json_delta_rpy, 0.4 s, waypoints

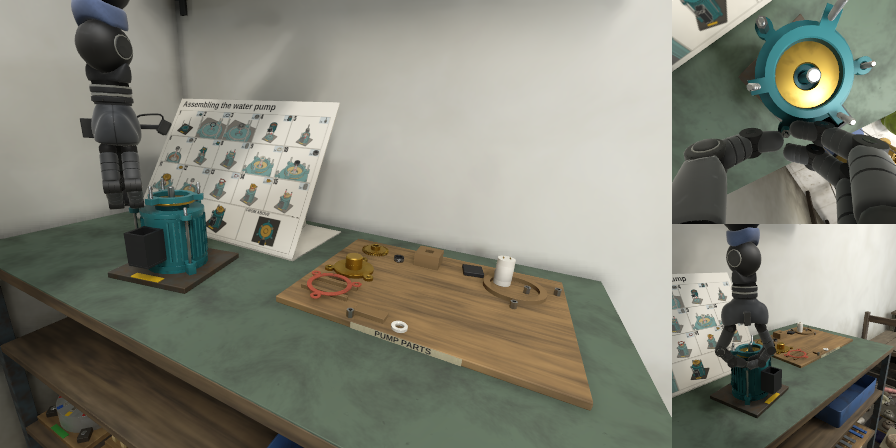R 643 2 130, 0 0 -100, -75 -66 0, 3, tips 0 -12 158, 15 16 159, -15 10 160. Base. Camera 141 -498 303, 93 20 -30, 22 -97 4

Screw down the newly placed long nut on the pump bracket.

{"arm": {"position": {"x": 1.3, "y": 0.2, "z": -1.7}, "rotation": {"roll": 0.1, "pitch": 0.1, "yaw": -9.0}, "grip": 0.00, "thumb": {"thumb_x": 0.0, "thumb_y": 4.9, "thumb_z": -3.1}, "index": {"index_x": 0.0, "index_y": -3.8, "index_z": -1.9}, "middle": {"middle_x": 0.0, "middle_y": -4.2, "middle_z": -2.7}}, "base": {"forward": -0.1, "left": -0.1, "turn_left": 0.0}}
